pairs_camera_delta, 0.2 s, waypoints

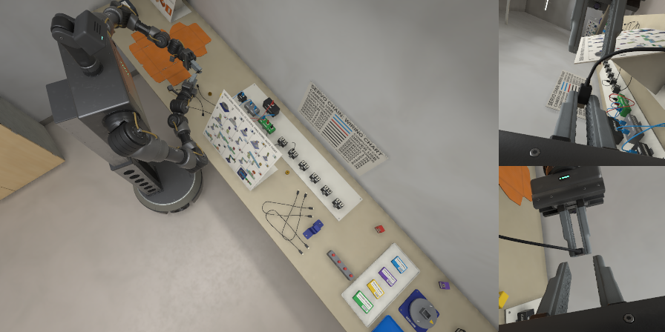R -298 -480 1410, 28 -85 45, 16 -42 -89, 28. L -280 -538 1444, 70 69 -19, -17 42 89, 12. Base. Camera 2284, 6 -32 -94

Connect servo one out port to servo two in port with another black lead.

R: position x=+8 y=-20 z=+12 rotation rx=+0.2 ry=-0.1 rz=+0.2 grip=-1 | L: position x=+0 y=+0 z=+0 rotation rx=+0.1 ry=+0.1 rz=+0.2 grip=-12 | base forward=+0 left=+0 turn_left=+0.0
